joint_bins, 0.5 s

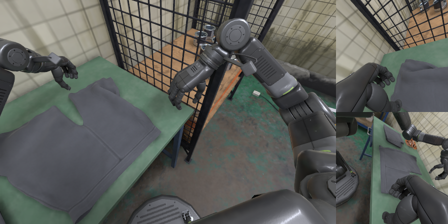R joints 58 50 -35 113 103 -94 -39, 384 -184 982, 0 0 -100, -9 100 0, 44, tips 15 18 124, 21 76 125, 4 76 125, -13 77 121, -27 79 109. L joints 63 32 -38 86 48 -78 13, 628 199 961, 7 -2 -100, -94 32 -8, 44, tips 15 -17 124, 21 -76 125, 4 -76 125, -13 -77 122, -28 -79 109. Torso joints 263. Base. Head -17 49. Camera 101 -24 1345, 58 -19 -79, -29 -96 2

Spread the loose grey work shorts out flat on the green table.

128 128 128 128 128 128 128 115 128 128 128 128 128 128 128 128 128 128 128 128 128 128 128 128 128 128 129 128 128 128 117 128 128 128 128 128 128 128 128 128 128 128 128 128 128 128 128 151 116 99 128 128
